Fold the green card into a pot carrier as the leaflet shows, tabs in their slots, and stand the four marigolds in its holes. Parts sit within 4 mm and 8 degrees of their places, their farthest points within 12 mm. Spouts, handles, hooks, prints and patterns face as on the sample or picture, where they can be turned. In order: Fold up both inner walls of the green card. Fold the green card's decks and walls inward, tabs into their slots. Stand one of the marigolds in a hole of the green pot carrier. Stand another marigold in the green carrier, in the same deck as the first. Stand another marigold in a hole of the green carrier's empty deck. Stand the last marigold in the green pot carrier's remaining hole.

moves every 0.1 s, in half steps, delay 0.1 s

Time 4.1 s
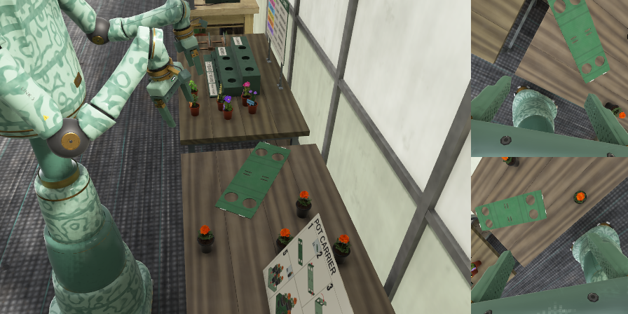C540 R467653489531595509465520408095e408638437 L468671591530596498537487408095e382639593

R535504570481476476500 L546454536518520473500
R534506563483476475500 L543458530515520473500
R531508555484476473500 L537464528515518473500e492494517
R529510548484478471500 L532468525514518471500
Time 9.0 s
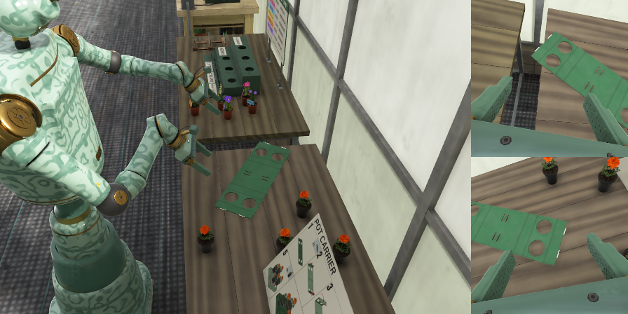C540 R480726512571571503503500400092e417701444 L484726602570571503504500400092e377687622

R500540500e501546501 L500540500e502534507
R499540499e501546501 L499540499e502534507
R499540499e501546501 L499540499e502534507
R499540499e501546501 L500538500e502534507
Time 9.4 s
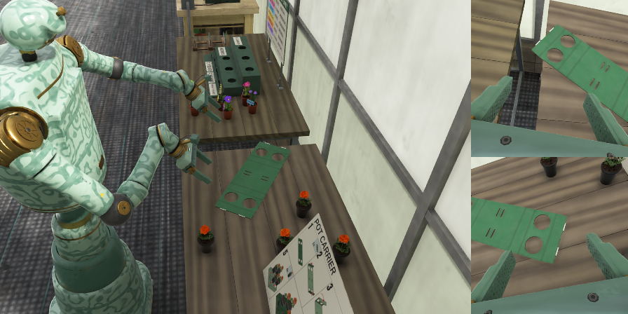C540 R480735512571571503503500400092e417711444 L484735602570571503504500400092e377694624

R500540500e501546501 L500540500e503534508
R500540500e501548501 L500542500e503534508
R500542500e501548501 L499542499e503534508
R500542500e501548501 L499540499e503532508
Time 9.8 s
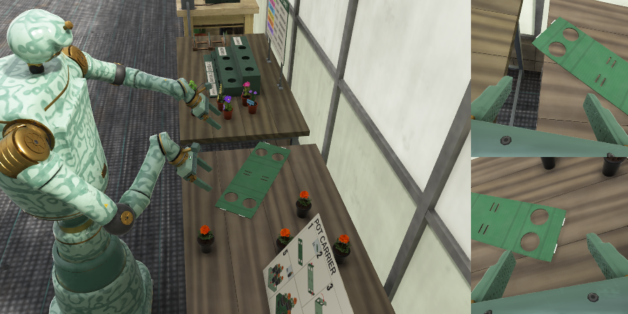C540 R480744512571571503503500400092e418721444 L484744602570571503504500400092e378701625

R497542500e501548501 L500540500e503532508
R497540500e501548501 L500540500500502500500e504532510
R500536500e501550504 L500536500e503530511
R500530500e501550504 L500528500e504526513
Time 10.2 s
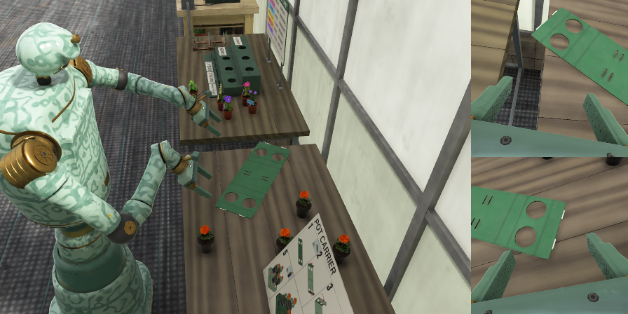C540 R480752512571571503503500400092e418732444 L484752602570571503504500400092e379708627

R500524500e501542504 L500522497e504520510
R499516499e499528504 L499516499501500499500e503512508
R497510500e497516503 L500508500e503502506
R497504500e499506501 L500504500e503498503
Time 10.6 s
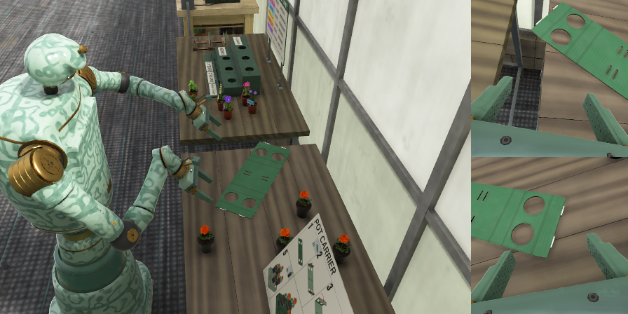C540 R480756512571571503503500400092e418738445 L484756602571571503504500400092e380710629

hold
hold
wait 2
B502506494
B506517484
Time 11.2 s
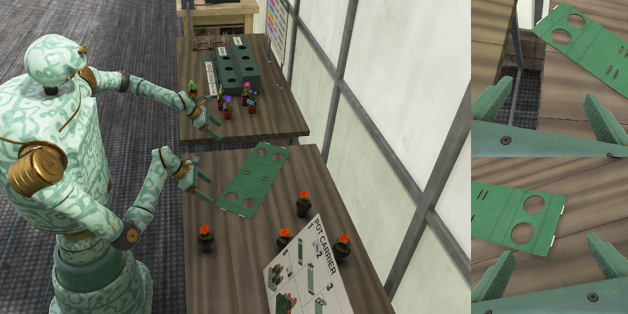C540 R480756512571571503503500400092e418738445 L484756602571571503504501400092e381710630

B511530472
B516541462
B520549453
B522555447
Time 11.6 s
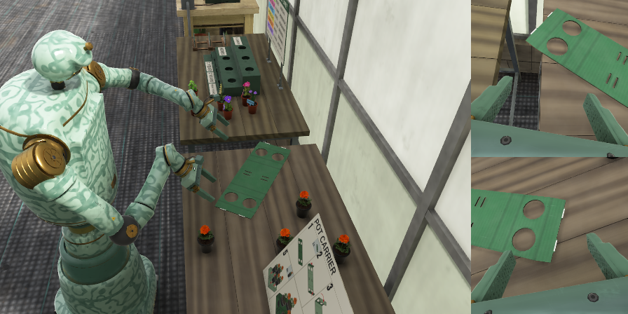C540 R484756515571571496494500400092e417738455 L497756604571571497495501400092e399710643

B524559444
B525560443
B524558444
B521554448
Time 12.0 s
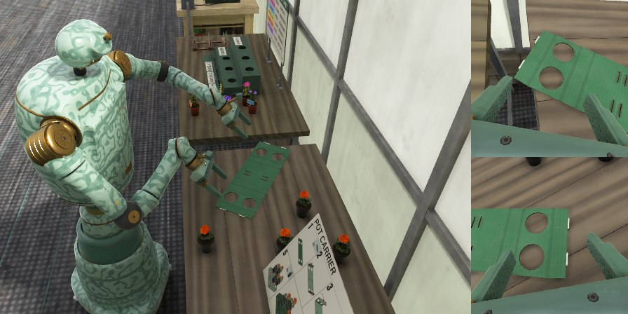C540 R494756519569571485478500402092e417738471 L521756605569571485478500402092e431710659

B518547455
B515538464
B511527474
B506515486
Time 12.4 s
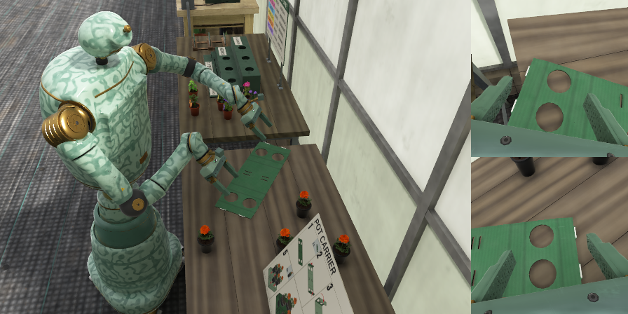C540 R501756520567571476466500406092e419738481 L539756602567571476466500406092e453710666

hold
hold
hold
hold
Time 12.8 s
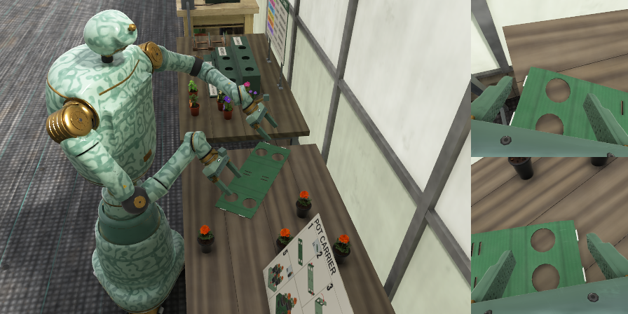C540 R502756520566571475465500406092e419738482 L541756601566571476465501406092e455710667

hold
hold
hold
R501508496506498514488 L501508504503502514488
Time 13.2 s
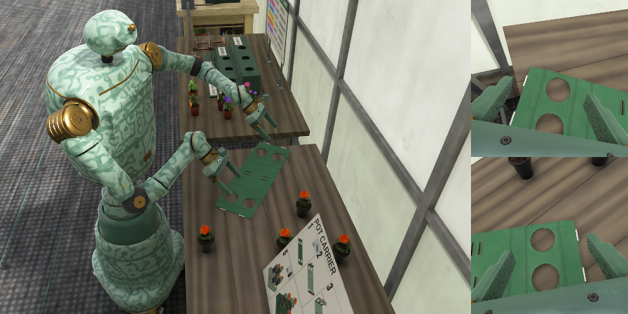C540 R502756520566571475465500406092e419738482 L541756601566571476465501406092e455710667

R501518490510498527478 L503520508508504527478
R500530486513498532500 L507532510510506535500
R497540486515500534490 L509544508510506535490
R495546485516500532500 L510552507512508534500
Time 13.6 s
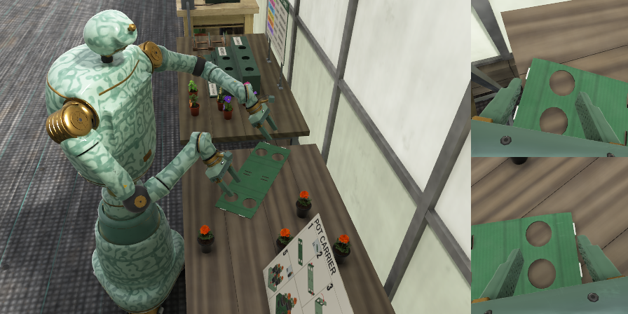C540 R502761518552583482466501406060e421737483 L542761604551583478463499407060e461709662

R494550486515500531496 L509556508512508534496
R494552483513500532500 L509554508512508534500
R495548485513500532500 L507552510513508532500
R497540489516500532500 L504544507515510534500
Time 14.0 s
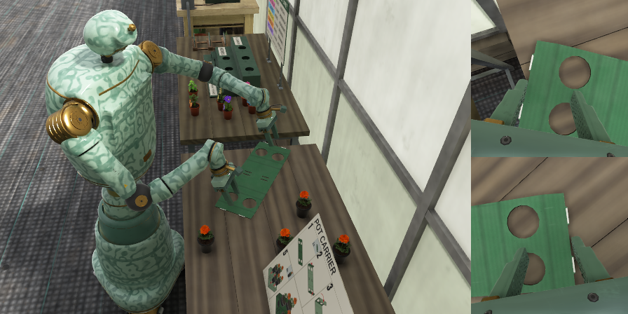C540 R501772515531595491465502406056e424736484 L545773606528595484458497409056e470712651

R497532494516500532500 L503536503515508534500
R500524497515500531500 L501528499515508534500
R499520499513500529500 L499522499513508529500
R499516499507500518500 L497516497510506518500
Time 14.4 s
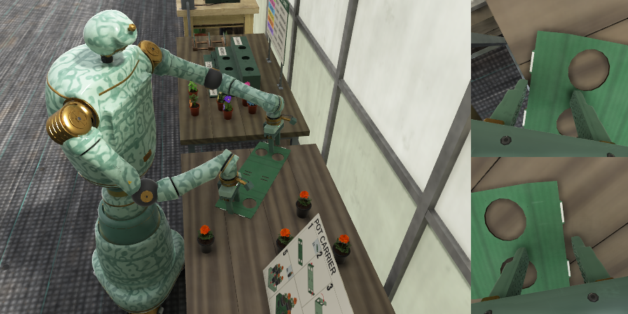C540 R501779514508600502465504407056e430731487 L546780606503600493453495412056e479711634

R500514500 L497514500
R500508500500500500500
hold
hold
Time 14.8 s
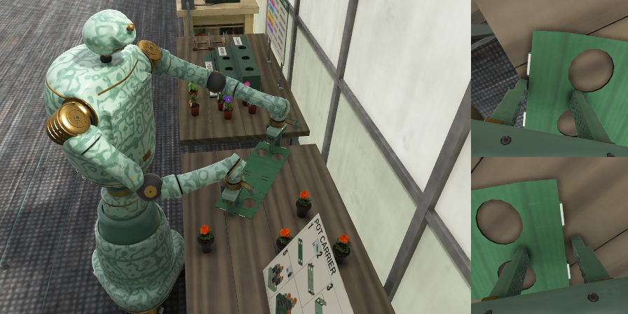C540 R501780513502600504464505407056e431729488 L546781606499600497452496412056e480711631

R503504506500502500500 L496508501499496501500
R504502513500506500500 L492502503499494501500
R507502515 L490502499
R505502515 L493502493
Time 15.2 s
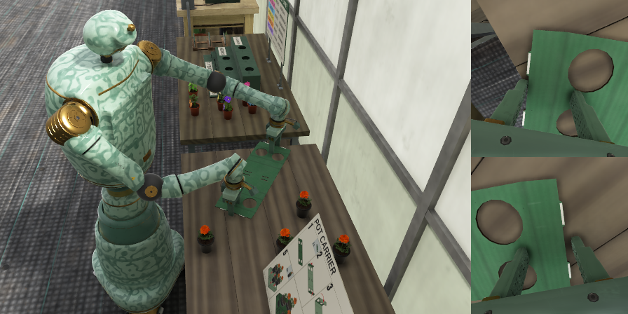C540 R502780514502600504462504408055e432729489 L545781607498600497454496411057e479711633

R503500511 L494500492
R500498506 L496498496
R501492504504500499500 L497490494496500501500
R500484503506500497500 L500484497493500502500
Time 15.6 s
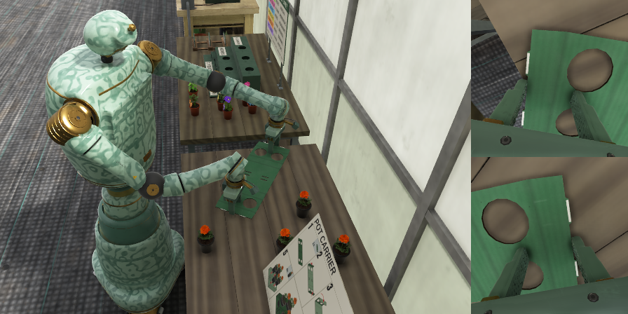C540 R502780515502600504462504408057e432729489 L545780606498600497454496411057e479711633

R497486497 L503488500493500502500
R494496494504500499500 L506498506
R496508493504500499500 L506508506496500501500
R500514497 L501512501
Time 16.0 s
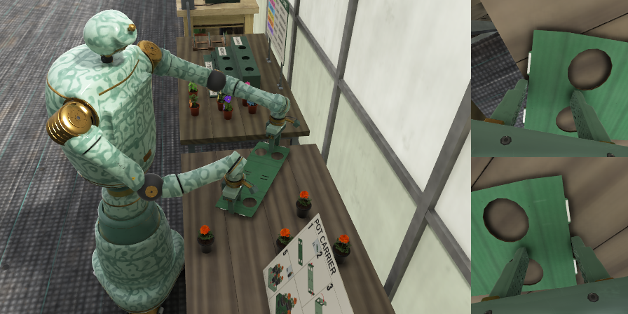C540 R502779515503600507462508408056e431730487 L546779607497600493454492412056e480710632

R501510504501500499500 L494510497
R504502510501500496500 L490502493497498497500
R504498510498502484500 L493498496491496489500
R503494506494504472500 L499494499483494478500
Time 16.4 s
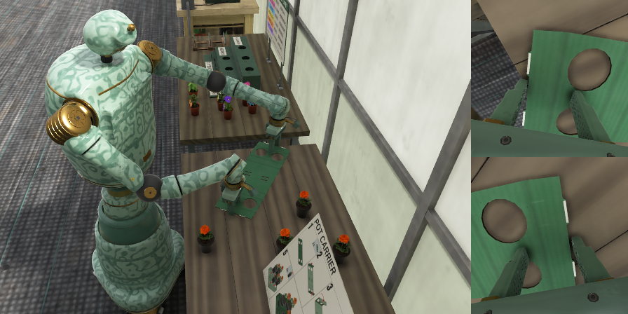C540 R502780515505600507462509408057e430731487 L545780606498600491454491411056e478712636

R501492504491504466500 L499490499480494469500
R501490504488506463500 L497490497482494466500
R501486504484506465500 L499486496487494465500
R503482506478504468500 L500482494491494463500
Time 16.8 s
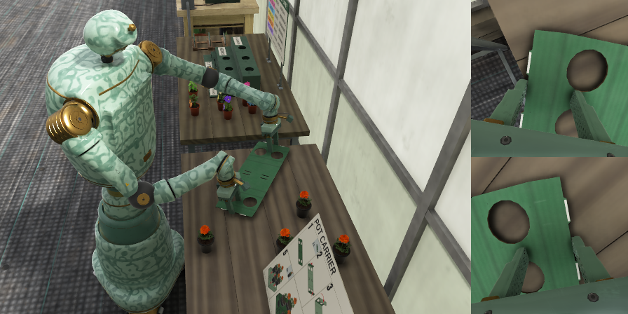C540 R503778515529596498460510409056e422737483 L544779606520596480456490411056e468714650

R503476508475502471500 L498476493492496462500
R504470510475502471500 L496472490492498462500
R506466514477500469500 L493468487494500463500
R509464517478500471500 L491468483492500465500
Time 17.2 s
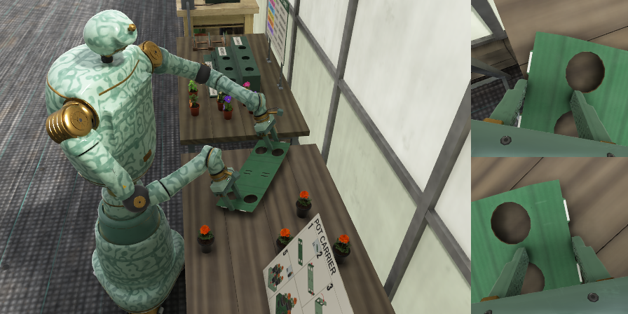C540 R503773515547586480459501409057e419739484 L544774605546586477457499410057e460714660

R509464517480500472500 L493468482492500465500
R510464518481498473500 L491468480494502469500
R506474508488496483500 L487476479495502482500
R503482494496494493500 L484486479496498493500
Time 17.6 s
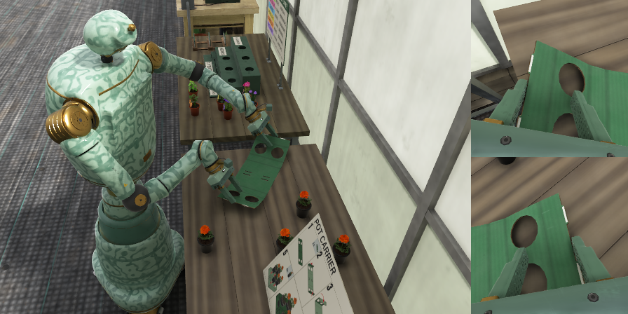C540 R505766518562571468459494409057e419739485 L542766601565571474457506410057e454715664

R500492480500492497500 L480496478499496499500
R498496473501492499500 L477500475499494501500
R498498470503492500500 L474502475499492501500
R498498473503492500500 L474502475499492501500
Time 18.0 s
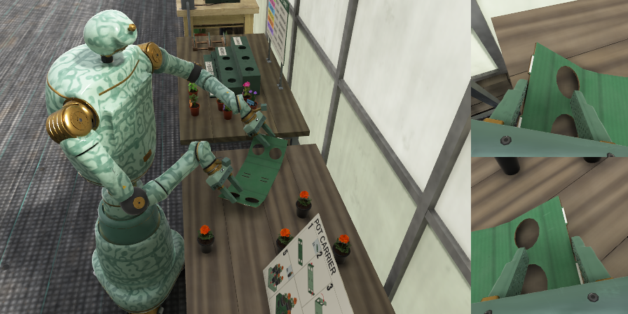C540 R505765513564571470464494407056e418738478 L538765598567570476461506408056e452718663

R500504477501494499500 L478506479500494500500
R500506486500496500500 L483508480503496500500
R504492504489498503500 L484496476511496497500
R510472527478500509500 L484478465523496494500
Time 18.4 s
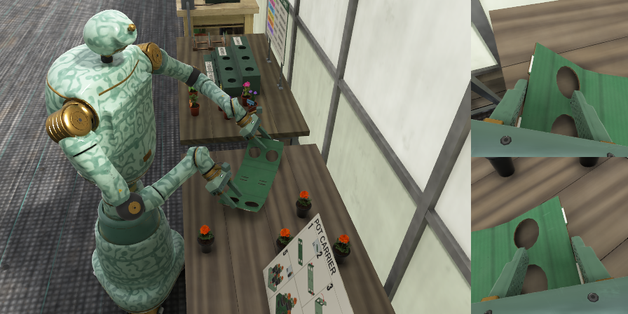C540 R505766508565571471467493406057e418737475 L535766594569570481465508407057e452722660

R515460545475500509500 L484466456525498494500
R518458553479500507500 L484464451523500494500
R518462556486500506500 L482464447515500495500e515532445
R518466553490498504500 L481468448510500498500e510530446
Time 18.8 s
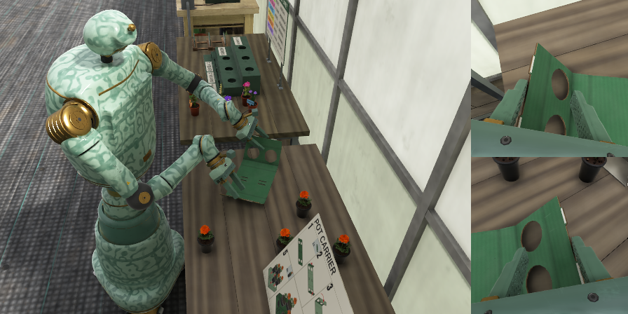C540 R508758516560568458467474409056e425735490 L531758585573568493468526409056e455728649

R510480535 L488482466506500500500
R503492511 L496494490
R494508483508500497500 L507508518493502502500
R487520462517500494500 L515522539485502505500
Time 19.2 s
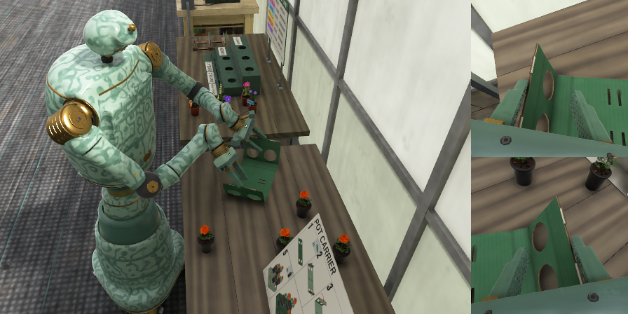C540 R510754522560568457468471410056e427734493 L529755580574568495468529410056e456729647

R479536449522500491500 L519538552479500507500
R478548442525500491500 L519550555475500509500
R481552440527500490500 L522550558470500510500
R484546445528500491500 L522546552470502510500
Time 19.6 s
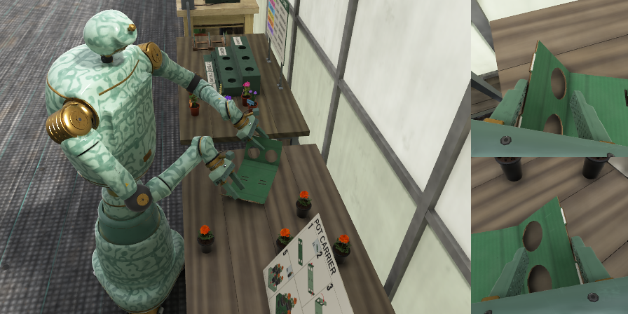C540 R506763511564570468466488407056e418738476 L534764591569570484467512406056e452723659

R490528465518500493500 L516526532
L506508511493500502500
L499500501
hold
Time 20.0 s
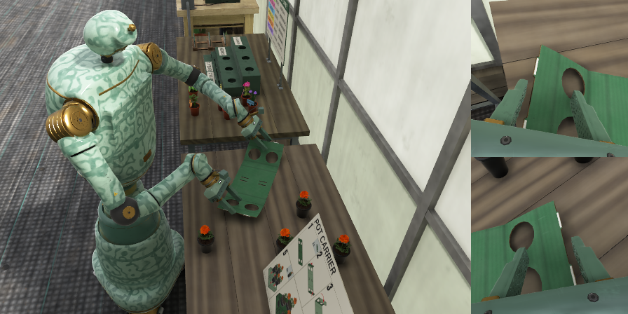C540 R504768505567570476466500406056e414738469 L536769597567571476466500406056e451720662

hold
hold
L499498499
hold
L499498499
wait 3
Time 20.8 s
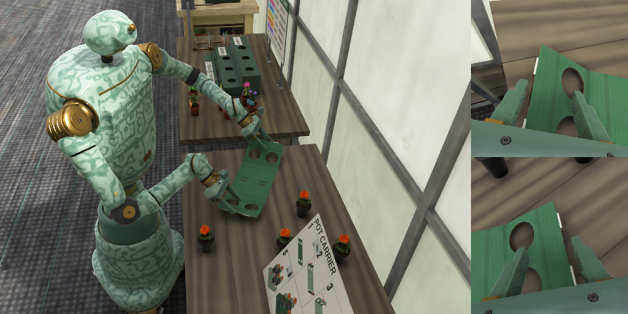C540 R504768505567570476466500406056e414738469 L536769597567571476466500406056e451720662

R507520498504498499500 L499520507496496501500
R516540498507494498500 L497538511494494503500
R514542503 L496542504
R507532510500498500500 L494532494501498499500
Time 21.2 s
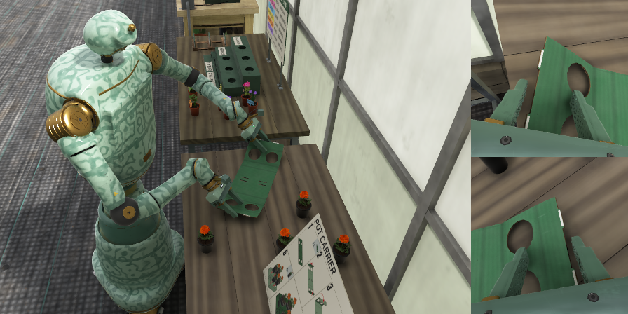C540 R507774505568571480469503405056e414737468 L536775598566571476469497405056e450722661

R503522511485500505500 L494524492515500495500e491530475
R500516511473500510495 L494518492528500491495
R502514516466498512500 L493518487535500490500
R503514517465498513491 L493514485537500491490
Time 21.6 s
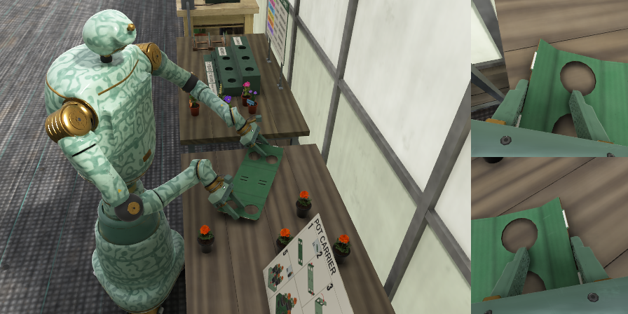C540 R507777506564569467469485406052e418737475 L536778597571569488470515406052e448728656

R505510518469498512500 L493510485532500492500
R505514524476498510493 L491512478525502494495
R506514525482498510500 L491514475520502497500
R508518532486498509493 L490516470514502500495
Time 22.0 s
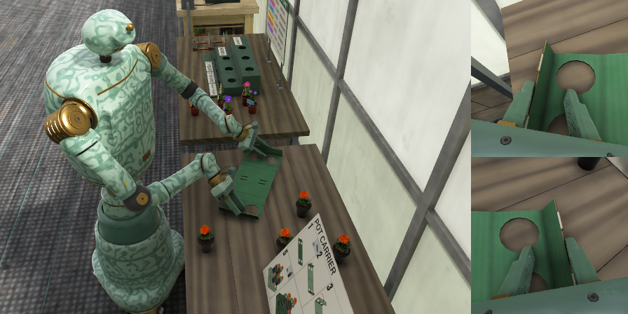C540 R508776507560564452469462413040e422736484 L535777595577564503473537411038e449732649

R509522537501498504500 L488518466501502504500
R508524527516500498493 L488520469489502509495
R509524528531498494500 L488522466473502513500
R508524527539496491500 L490522470462504516500
